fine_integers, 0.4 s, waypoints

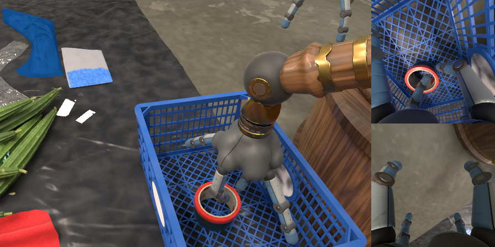R 497 0 231, 0 0 -100, 0 100 0, 195, tips 0 -110 179, 109 0 179, 0 109 179, -109 0 179. L 105 442 58, 0 1 -100, 34 -94 -1, 27, tips 0 24 179, 146 0 158, 0 -23 178, -145 0 158. Camera -222 719 595, 68 -31 -66, -34 -94 9
49665,31,23077,0,-31397,31,19540,0,-10957,17894,10938,2,17899,0,10937,17900,-10937,2,17900,10536,44206,5799,-30861,-5360,-82,2747,0,2404,17889,14557,-2,15773,-3,-2302,17830,-14512,1,15790

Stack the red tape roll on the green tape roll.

49666,32,23074,1,-31408,14,19540,0,-10955,17894,10935,2,17900,0,10935,17900,-10935,2,17900,10531,44238,10849,-30860,-5361,-82,2745,0,2384,17881,14627,-2,15773,-3,-2295,17775,-14543,1,15758
